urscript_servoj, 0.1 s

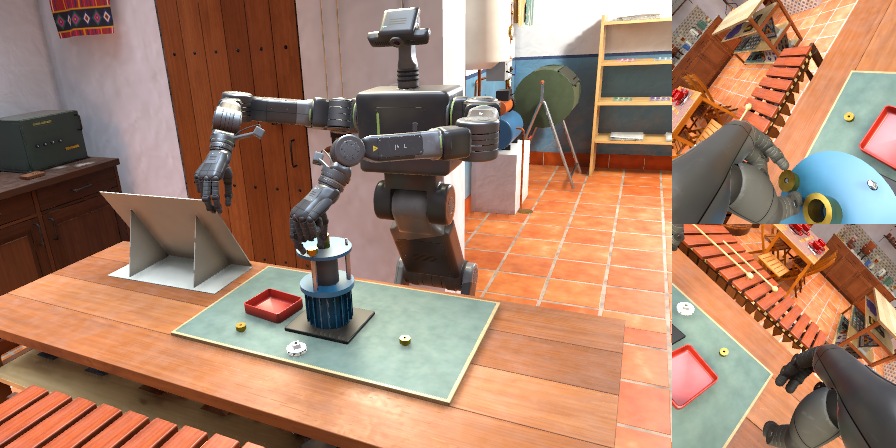R joints 110 62 -106 100 80 -57 34, 534 -308 1116, 0 0 -100, 99 15 0, 41, tips 15 19 124, 24 75 126, 6 74 125, -10 40 66, -22 39 59. L joints 91 16 -89 69 74 -58 26, 613 1 1071, -1 2 -100, -86 51 1, 16, tips 15 -25 124, 15 -68 125, 7 -44 63, -10 -42 56, -22 -40 51. Torso joints 377. Base. Camera 1572 613 1519, -82 -47 -33, -47 88 -7
servoj([1.9145, 1.0755, -1.8541, 1.7383, 1.3895, -0.9990, 0.5920]) # right
rq_move(146) # right
set_thumb([0.015, 0.019, 0.124]) # right
set_index([0.024, 0.075, 0.126]) # right
set_middle([0.006, 0.074, 0.125]) # right
set_ring([-0.010, 0.040, 0.066]) # right
set_little([-0.022, 0.039, 0.059]) # right
servoj([1.5814, 0.2783, -1.5496, 1.1988, 1.2944, -1.0180, 0.4597]) # left
rq_move(212) # left
set_thumb([0.015, -0.025, 0.124]) # left
set_index([0.015, -0.068, 0.125]) # left
set_middle([0.007, -0.044, 0.063]) # left
set_ring([-0.010, -0.042, 0.056]) # left
set_little([-0.022, -0.040, 0.051]) # left
set_torso([0.377])
set_base([0.000, 0.000, 0.0000])

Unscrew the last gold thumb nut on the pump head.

servoj([1.9146, 1.0747, -1.8544, 1.7383, 1.3890, -0.9999, 0.5929]) # right
set_index([0.024, 0.074, 0.126]) # right
set_little([-0.021, 0.039, 0.059]) # right
servoj([1.5169, 0.2685, -1.4241, 1.0508, 1.5610, -1.0188, -0.1708]) # left
rq_move(214) # left
set_thumb([0.015, -0.027, 0.124]) # left
set_index([0.015, -0.066, 0.125]) # left
set_middle([0.006, -0.044, 0.072]) # left
set_ring([-0.010, -0.041, 0.063]) # left
set_little([-0.021, -0.039, 0.058]) # left
set_base([0.000, 0.000, 0.0002])
